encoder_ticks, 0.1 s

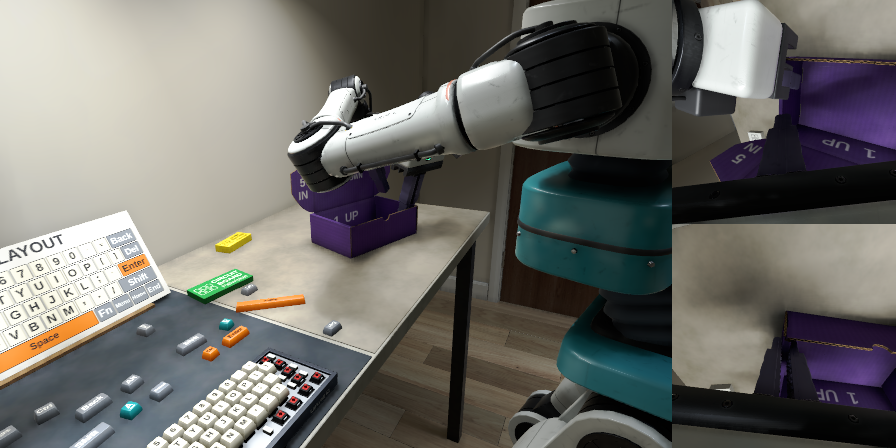R joints 81 31 -90 106 -114 84 -101, 487 -98 46, 27 0 -96, 5 100 2, 8. L joints 71 11 -63 75 -101 80 -115, 535 -73 110, 6 -49 -87, -12 86 -49, 0. Torso joints 328. Base. Camera -109 683 367, 69 -64 -33, -69 -72 -4
2971,2401,1028,3257,753,3005,903,8,2855,2175,1333,2903,893,2958,735,0,328,0,0,2048

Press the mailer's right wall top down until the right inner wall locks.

2964,2403,1026,3252,754,2996,898,6,2837,2143,1315,2875,863,2915,744,0,327,0,0,2048
